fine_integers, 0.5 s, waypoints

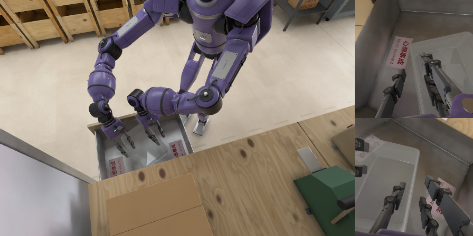R 700 -104 95, 22 58 -79, 93 -36 0, 40. L 572 1 94, 20 52 -83, 93 -36 0, 40. Camera 883 262 1001, -44 -22 -87, -47 89 1
69998,-10444,9495,-21978,-15059,-7580,4029,57150,63,9439,-22502,-15371,-6833,3996

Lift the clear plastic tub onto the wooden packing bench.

70644,-8321,5456,-22002,-15068,-7608,4029,57785,2179,5380,-22461,-15355,-6930,3996
